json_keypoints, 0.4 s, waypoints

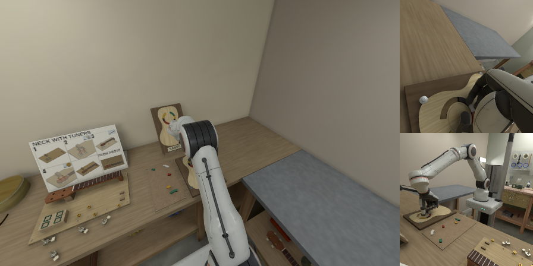R 605 -135 20, 5 2 -100, -79 -61 -5, 7, tips 24 46 154, 25 88 155, 9 62 106, -14 57 94, -30 56 84. Base. Camera 18 119 726, 74 -35 -58, -43 -90 0
{"arm": {"points": [599.0, -137.8, 140.3, 615.6, -126.6, 21.2, 594.0, -143.4, 19.7], "thumb": [24.3, 46.2, 154.4], "index": [25.1, 88.0, 154.6], "middle": [9.0, 61.6, 105.6], "ring": [-13.7, 56.8, 93.6], "little": [-30.0, 55.6, 84.4]}, "base": [0.0, 0.0, 0.000]}

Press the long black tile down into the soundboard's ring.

{"arm": {"points": [599.8, -136.2, 122.5, 616.6, -123.0, 3.5, 594.5, -140.3, 1.8], "thumb": [24.4, 46.3, 154.4], "index": [24.3, 88.4, 159.6], "middle": [8.8, 61.6, 105.3], "ring": [-13.8, 56.8, 93.7], "little": [-30.5, 55.4, 84.3]}, "base": [0.2, 0.2, 0.000]}
